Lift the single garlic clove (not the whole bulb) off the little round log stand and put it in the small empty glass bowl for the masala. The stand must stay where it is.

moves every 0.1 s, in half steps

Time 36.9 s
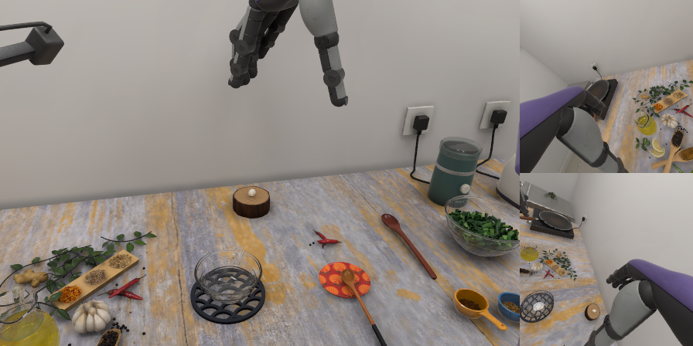C528 R511554428500600500414500551168t526482716i537682718m507683719r478684713l451681680e666488402 L411580325500600500586500449168t526519716i537318718m507317719r478316713l451319680e382514202

R503500498 L502498499
Ri499500500m500497500
Ri496500500m500466497r500482502l500496502
R506496499i493500499m501423474r501428488l503461511
Ri492500499m503409433r503399448l510407492 L503498498
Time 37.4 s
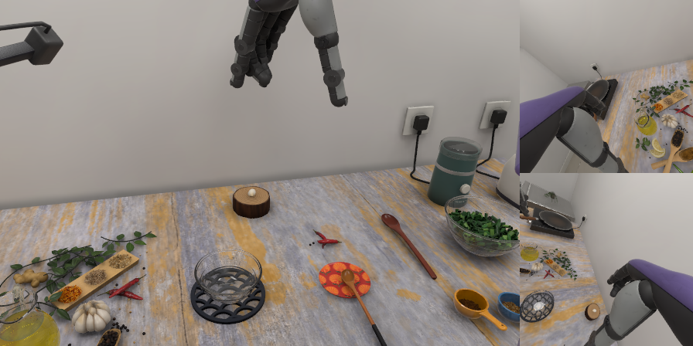C528 R511554428500600499414501551142t526481716i531682718m508618701r478626707l453650690e666488403 L411580325500600500586500449168t526519716i537318718m507317719r478316713l451319680e382514202

Ri494501499m503438427r504419408l513398442
Rm503477452r504465429l508440421
Ri499500500l502487442
Rm500499490l500501480
Rm500500492r500500496l502499495
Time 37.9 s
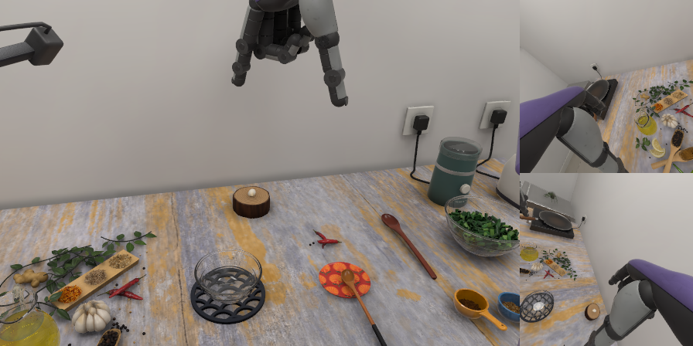C528 R511554428500600500414500551122t526481716i526683717m511576633r483569623l463567609e666488403 L411580325500600500586500449168t526519716i537318718m507317719r478316713l451319680e382514201

Rt500502501i500491502r500502493l501501496
R504502503t500511501i500482502l500502496
R500508509t500513501i500483501
R495520519t500513501i500488500
R490532528500498500500t500507501i500488500
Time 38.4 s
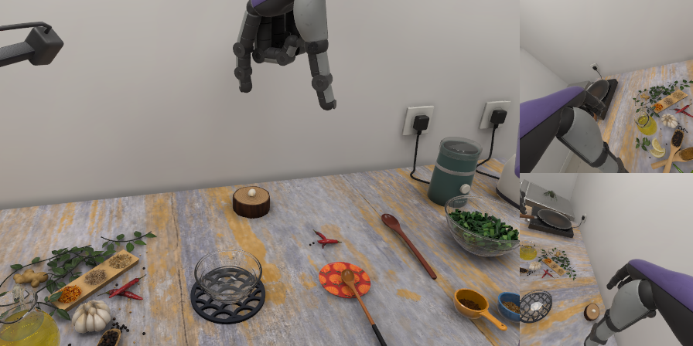C528 R509557432501600499414501550095t527498720i527660719m511576630r483570616l463568604e665489404 L411580325500600500586500449168t526519716i537318718m507317719r478316713l451319680e382514201

R487542539i500487500
R486548544501496502500t500504498i500488500
R486554544t500509499i500488500
R486556544502498503500t500511500i500488500e457530547
R487556542502496503500t500512500i500488500e456530545
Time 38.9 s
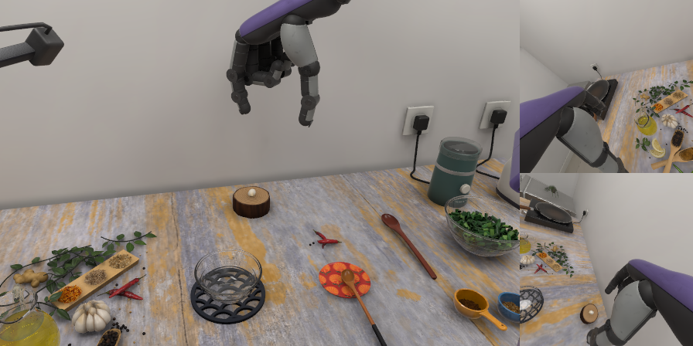C528 R504571444501600498412502547074t527508718i527639719m511576630r483570616l463568604e659495412 L411580325500600500586500449168t526519716i537318718m507317719r478316713l451319680e382514201

R486558540504496503500t500512500i500488496
R487560539504498503500t500511500i500488489
R490562535504496503500t500511500i502488481
R491562530t500511500i502489484
R491560525505496504500t500511500i502490491
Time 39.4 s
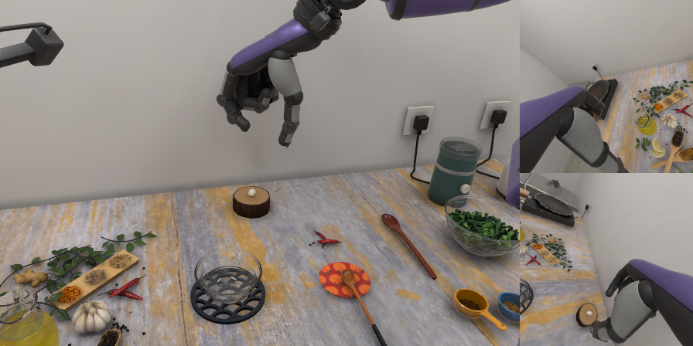C528 R500588454502600499410502543044t527527718i529617699m511576630r483570616l463568604e653503420 L411580325500600500586500449168t526519716i537318718m507317719r478316713l451319680e382514201

R496556521505496504500t500511494i501492498
R498554517502496503500t500512489
R499548514502496503500t501512485i500497500
R499546510504496503500t502512484
R501544506t502509489
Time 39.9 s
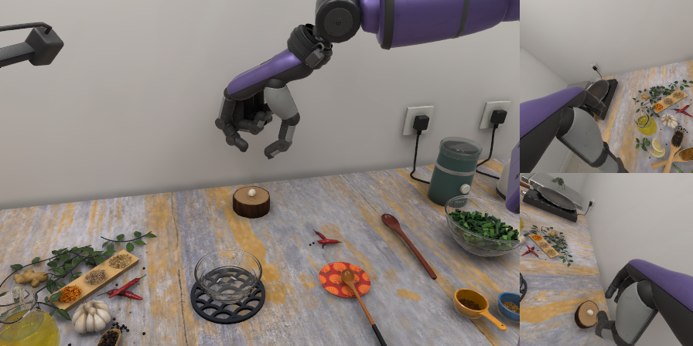C528 R498603459501600499408501540020t529548698i530612698m511576630r483570616l463568604e651510424 L411580325500600500586500449168t526519716i537318718m507317719r478316713l451319680e382514201

R502540503503498501500t501506495
R504536503501496502500t500505499
R503530501t499497503i501495498m500500499r500500498l500500499
R503524498t499492503i500499500m500500501r500500499l501500500
R504522495503498501500t501503499m500500501
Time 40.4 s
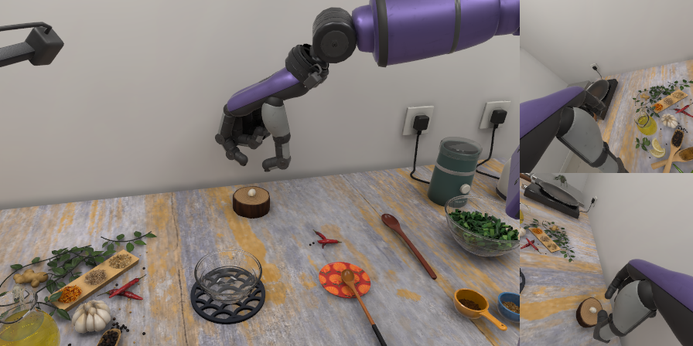C528 R497612460501600499408501538021t528546698i530610698m511576630r483570615l463568604e649514425 L411580325500600500586500449168t526519716i537318718m507317719r478316713l451319680e382514201

R504518495
R504514495
R504506495
R504502495
hold
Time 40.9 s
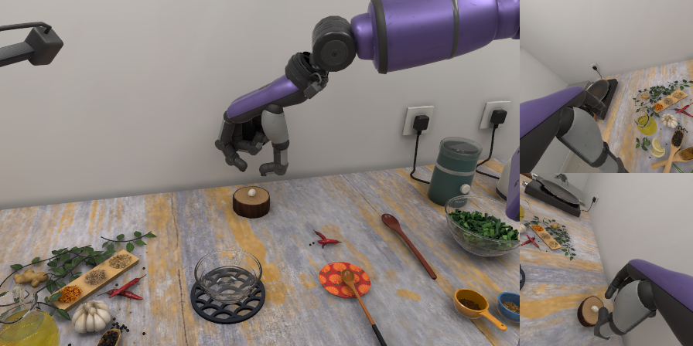C528 R497615460501600500407501538014t530554696i530611698m511576630r483570615l463568604e649515426 L411580325500600500586500449168t526519716i537318718m507317719r478316713l451319680e382514201

hold
R503498498
hold
hold
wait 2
R505496493
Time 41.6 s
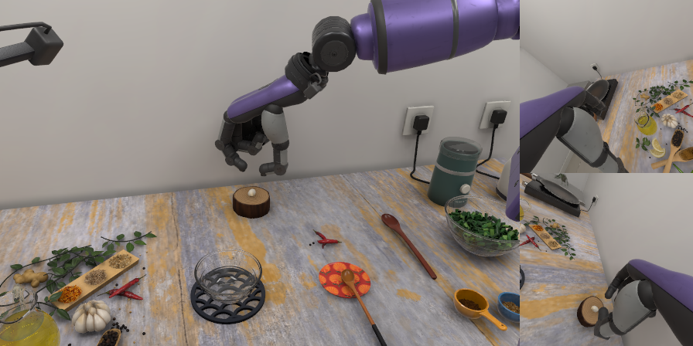C528 R497615460500600500407500538014t530554696i530611698m511576630r483570615l463568604e649515426 L411580325500600500586500449168t526519716i537318718m507317719r478316713l451319680e382514201

hold
hold
hold
R503510496
R501522497
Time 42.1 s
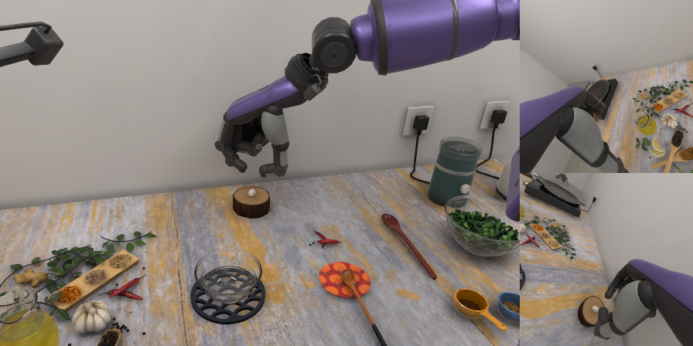C528 R497616460501600500407501538014t530554696i530611698m511576630r483570615l463568604e649515426 L411580325500600500586500449168t526519716i537318718m507317719r478316713l451319680e382514201

R501536497
R501544497
R503544496
R505538497
R505528497
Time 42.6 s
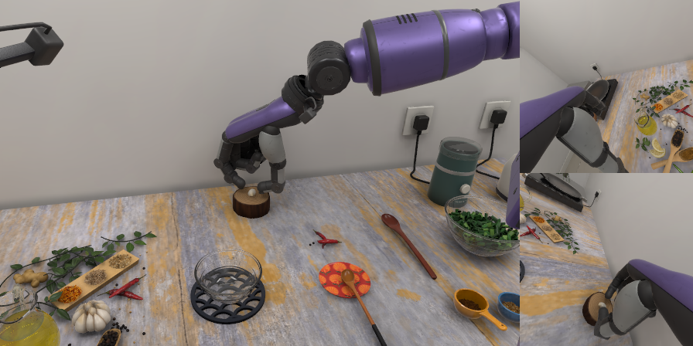C528 R496627460501600500407501538014t530554696i530611698m511576630r483570615l463568604e647522428 L411580325500600500586500449168t526519716i537318718m507317719r478316713l451319680e382514201

R505522497
R505514497
R505508497
hold
hold
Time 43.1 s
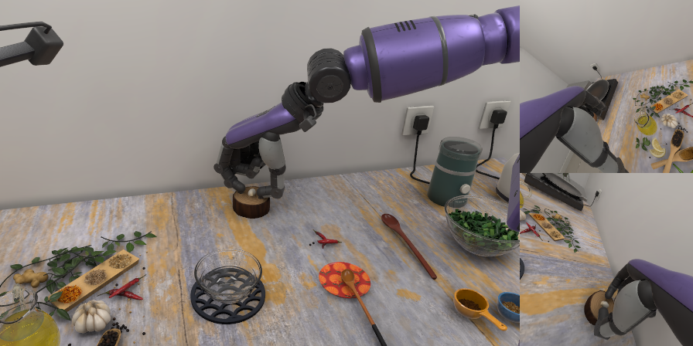C528 R496630460500600500407500538013t530554696i530610697m511576630r483570615l463568604e646524429 L411580325500600500586500449168t526519716i537318718m507317719r478316713l451319680e382514201

hold
Rt500503500i500497501
Rt500504500i500496501
Rt500504500
R508504498t500503500i501495500
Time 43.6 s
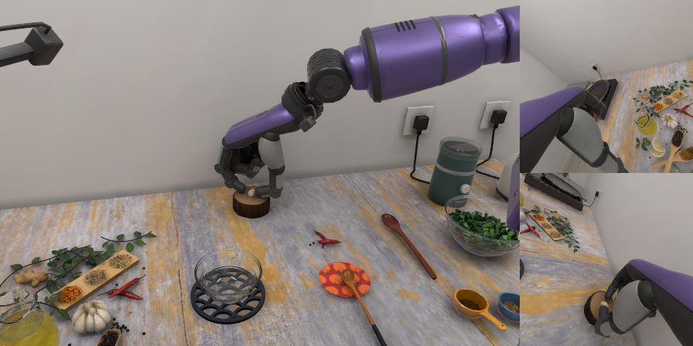C528 R496630460500600500407500538008t530558696i530607698m511576630r483570615l463568604e646523429 L411580325500600500586500449168t526519716i537318718m507317719r478316713l451319680e382514201

Rt500503500
Ri500496501
Rt500503500i500496501
Rt500503500i500496501
Rt500504500i500495500
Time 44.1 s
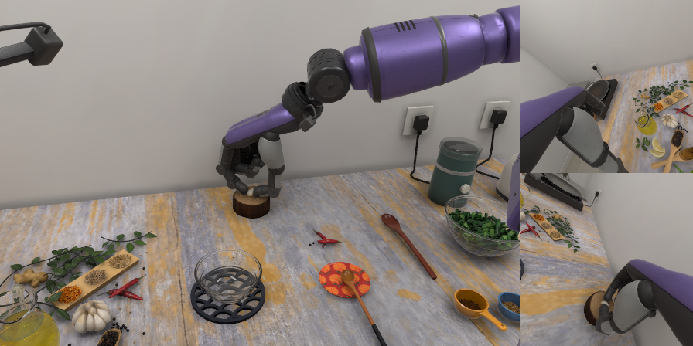C528 R496630460500600500407500538000t530562696i531601698m511576630r483570615l463568604e646523429 L411580325500600500586500449168t526519716i537318718m507317719r478316713l451319680e382514201

Rt500504499i500495500
Rt500499499i500499500
Rt500500499i500499499m500500499r500500499l500500499
Rt500502499i500498499m500500495r500500495l500500496
R508500498m500499494l501500495
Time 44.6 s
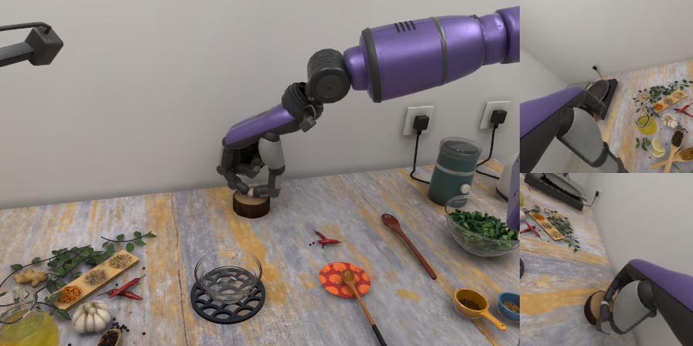C528 R496630460500600500407500538000t529563695i531599697m511576626r483570612l463569601e646524429 L411580325500600500586500449168t526519716i537318718m507317719r478316713l451319680e382514201

R507494496m500500494r500500495l501501496
R507490496i500498500m500500494r500501495l501501496
R505484497t500503499m500500494r500501495l501501496
R503476498t501503499m500500495r500501495l500501496
R505472497i501498499m500501496r499501496l500501497
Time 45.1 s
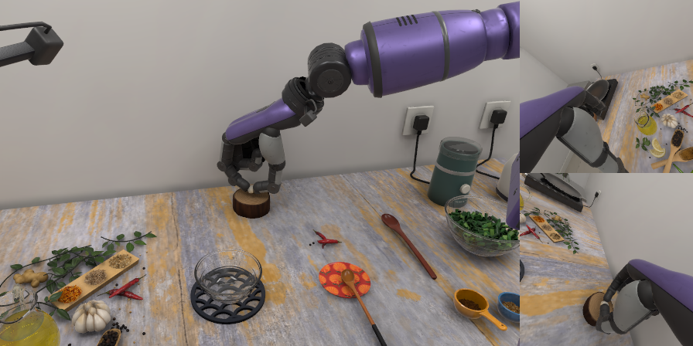C528 R496627460500600500407500538000t529563695i531598698m512576617r483571605l463570594e647522428 L411580325500600500586500449168t526519716i537318718m507317719r478316713l451319680e382514201

R505470497m500502497r499502497l500501497
R505468497i500497499r499502498
R505468497r500502498
R505474497500498500500
R505486497
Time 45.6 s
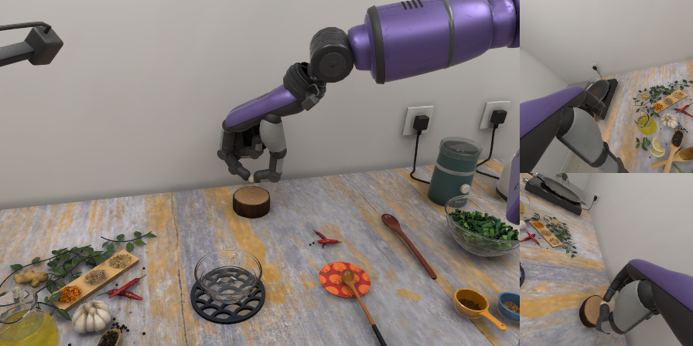C528 R496619460500600500407500537000t530563695i531598698m512578615r483573602l462571592e648518427 L411580325500600500586500449168t526519716i537318718m507317719r478316713l451319680e382514201

hold
hold
hold
R502492487
R504488477
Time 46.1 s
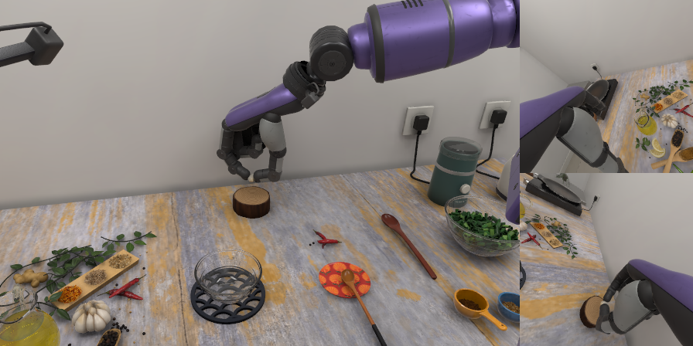C528 R496619459500600500407500537000t530563695i531598698m512578615r483573602l462571592e648518427 L411580325500600500586500449168t526519716i537318718m507317719r478316713l451319680e382514201

R503482460501500497500
R501478440500498496500
R501478419499498494500
R501480408498498492500
R503484411498500492500
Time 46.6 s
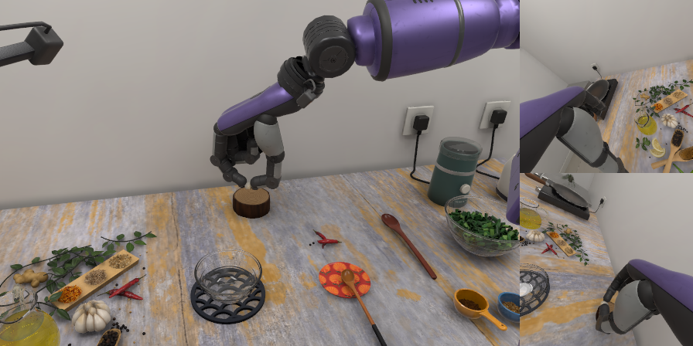C528 R495614440505600499408505538000t530563695i531598698m512578615r483573602l462571592e647520428 L411580325500600500586500449168t526519716i537318718m507317719r478316713l451319680e382514202

R507490421496500493500e467694532
R511494425494498494500e459712525
R502492405493498495500e429742525
R498496394496498493500e405742523
R496504390495498491500
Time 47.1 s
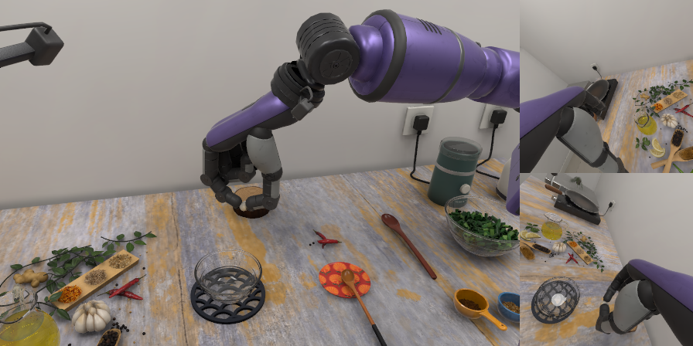C528 R493612418507600497408508538000t530563695i531598698m512578615r483573602l462571592e640554432 L412580325500600500586500449168t526519716i537318718m507317719r478316713l451319680e382514201

R495504393494498490500
R495508400494498490500
R495514409494496490500
R497520424495496491500e404566505
R497526440496498493500e426548502
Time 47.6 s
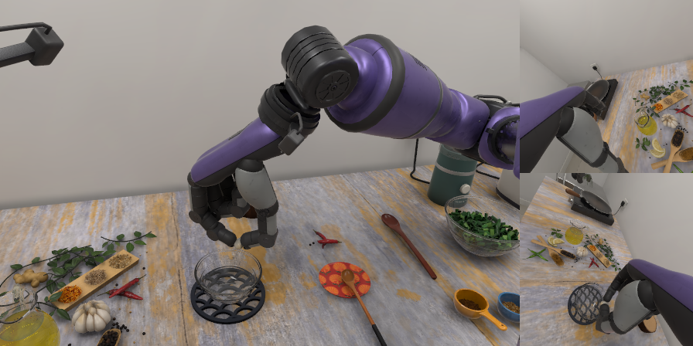C528 R492616391514599495409515538000t530563695i531598698m512578615r483573602l462571592e618578435 L411580325500600500586500449168t526519716i537318718m507317719r478316713l451319680e382514201

R497528458495498496500
R501530477
R501524490
R503516496
hold
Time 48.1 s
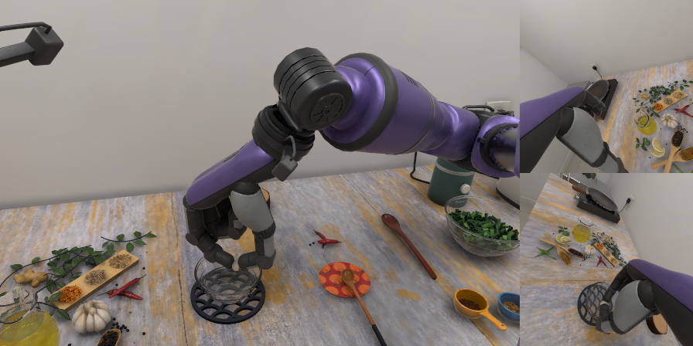C528 R492622387516599494409517537000t530563695i531598698m512578615r483573602l462571592e614582434 L411580325500600500586500449168t526519716i537318718m507317719r478316713l451319680e382514201

hold
hold
hold
R502508499
R500516500
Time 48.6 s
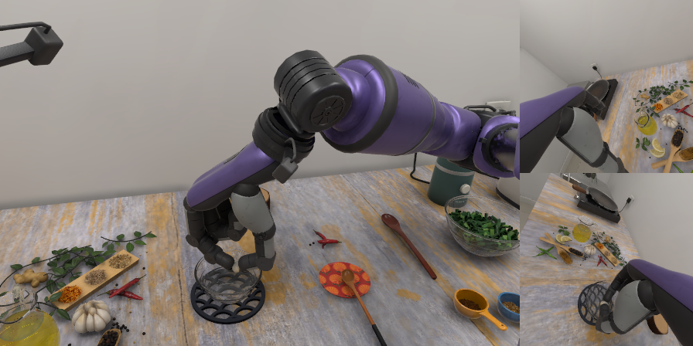C528 R492624387516599494409517537000t530563695i531598698m512578615r483573602l462571592e615582434 L411580325500600500586500449168t526519716i537318718m507317719r478316713l451319680e382514201

R502520499
R502516499500500500500
R502512499
R502506499t500502500
Rt500501500i500499500
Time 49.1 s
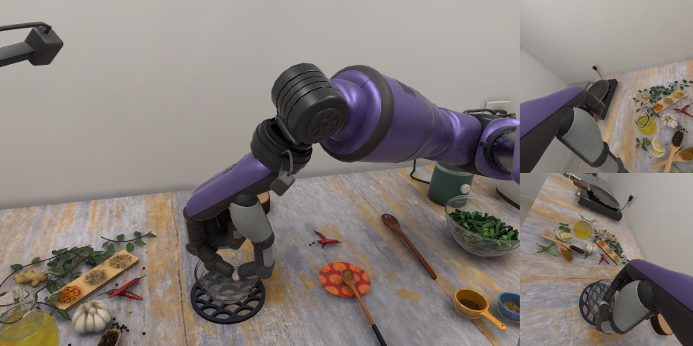C528 R491627387516598493409518537000t530563696i531598698m512578615r483573602l462571592e616583433 L411580325500600500586500449168t526519716i537318718m507317719r478316713l451319680e382514201

Rt500499500i500501500
Rt500498500i500503500
Rt500496500i499504500
Rt500498500i499504500m500500503r500499503l500499503
Rm500499509r500496505l501498507
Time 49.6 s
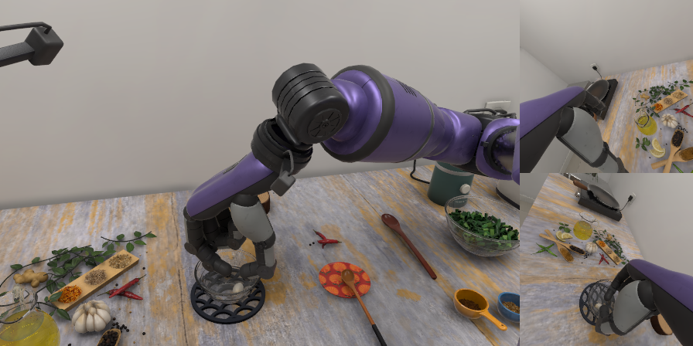C528 R491627387516598494409517537004t529560696i531603698m512577617r483572604l462570594e616583433 L411580325500600500586500449168t526519716i537318718m507317719r478316713l451319680e382514201

Rm499499509r500496506l500499506
Rm499499509r500497506l500500505
Rr500500504l501500503
Rm500500504r500500504l501500503
Rm500501503r500500503l501500503
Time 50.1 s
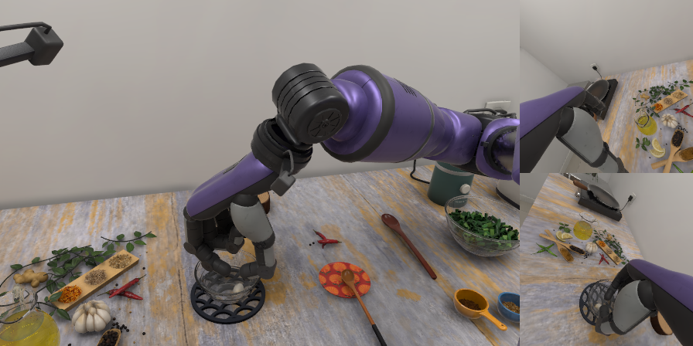C528 R491627387516598493409517537004t529560696i530604698m511575628r483569612l462569602e616583433 L411580325500600500586500449168t526519716i537318718m507317719r478316713l451319680e382514201

Rr500501503l500499502
Rr500501502l500499502
R502488499i501500500m499500501r499501502l501499501
R502474499t500496500i500504500
R503452501t500493500i500507500
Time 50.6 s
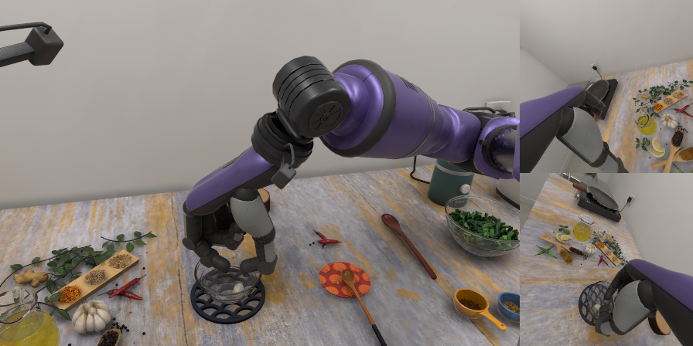C528 R492624386516599493409517537007t529558696i531607698m510576630r482570615l463568604e616583433 L411580325500600500586500449168t526519716i537318718m507317719r478316713l451319680e382514201

R503436501t500496500i500503500
R502420499t500493500i499507500
R502412499
R502414499
R502424499i499501500
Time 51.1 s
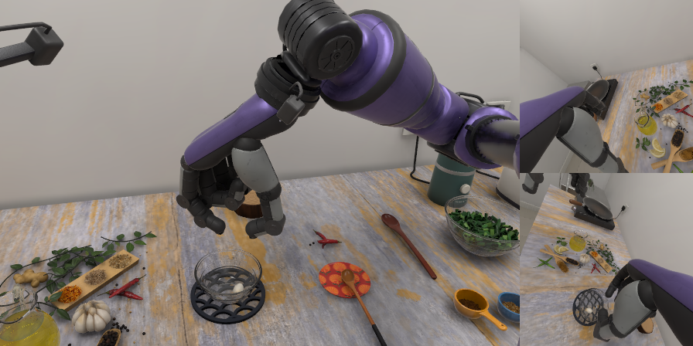C528 R492602387515599494409516537020t529550696i530615698m510576630r482570615l463568604e606578437 L411580325500600500586500449168t526519716i537318718m507317719r478316713l451319680e382514201

R502444499e446492509
R502464499e461488508
R502482499e472496504
Re479506500
hold
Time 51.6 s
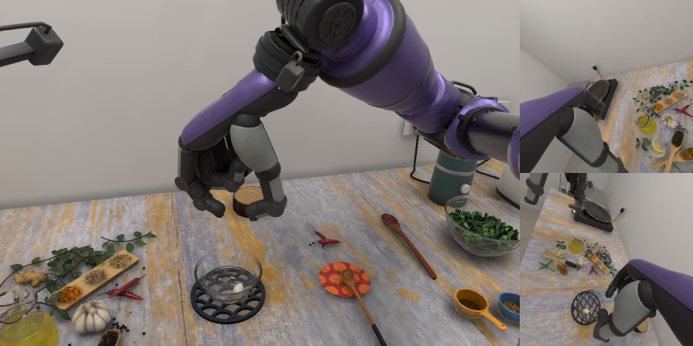C528 R492596387516599494409517537020t529549696i530615698m510576630r482570615l463568604e601574439 L411580325500600500586500449168t526519716i537318718m507317719r478316713l451319680e382514201

hold
hold
hold
hold
hold
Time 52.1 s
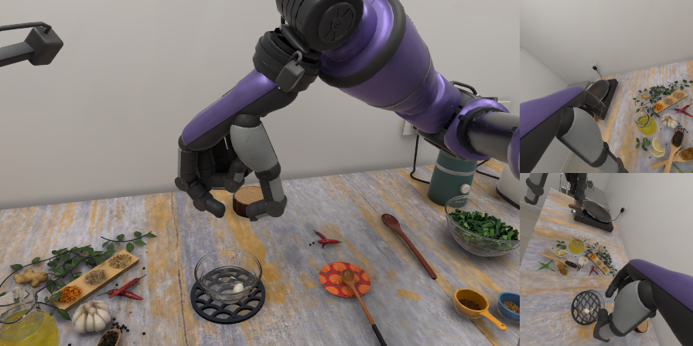C528 R492596387516598494409517537020t529549696i530615698m510576630r482570615l463568604e601574439 L411580325500600500586500449168t526519716i537318718m507317719r478316713l451319680e382514201

hold
hold
hold
hold
hold
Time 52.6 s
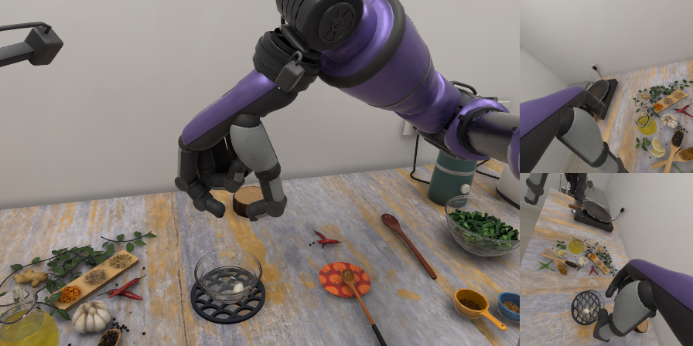C528 R492596387516598494409517537020t529549696i530615698m510576630r482570615l463568604e601574439 L411580325500600500586500449168t526519716i537318718m507317719r478316713l451319680e382514201

done
